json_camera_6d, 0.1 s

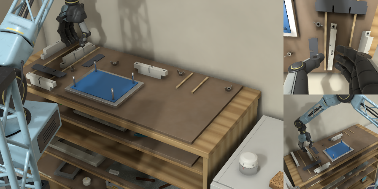R -287 -237 2080, 2 83 55, -82 -30 49, 32, tips 0 -31 175, 30 24 178, 0 24 178, -30 24 178. Camera 1010, -6 -84 -54
{"arm": {"position": [-0.287, -0.237, 2.080], "rotation": [-0.569, 0.465, -0.678, -0.822, -0.298, 0.486], "gripper": 0.032, "thumb": [0.000, -0.031, 0.175], "index": [0.030, 0.024, 0.178], "middle": [0.000, 0.024, 0.178], "ring": [-0.030, 0.024, 0.178]}}

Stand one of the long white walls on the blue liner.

{"arm": {"position": [-0.291, -0.241, 2.085], "rotation": [-0.599, 0.459, -0.656, -0.800, -0.318, 0.509], "gripper": 0.029, "thumb": [0.000, -0.028, 0.176], "index": [0.030, 0.025, 0.178], "middle": [0.000, 0.025, 0.178], "ring": [-0.030, 0.025, 0.178]}}
